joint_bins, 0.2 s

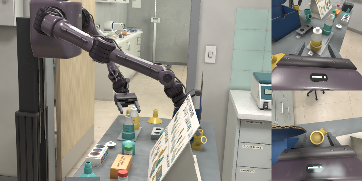R joints 69 18 -92 38 -36 -16 -77, 756 -204 948, 56 -1 -83, -2 -100 0, 75. L joints 27 55 -82 106 4 2 -140, 409 32 943, 44 -78 -44, -87 -49 0, 82. Torso joints 890. Base. Camera 750 -1809 1471, -16 96 -22, 98 18 3

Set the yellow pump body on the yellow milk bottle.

128 128 128 128 128 128 128 97 128 128 128 128 128 128 128 190 128 128 128 128
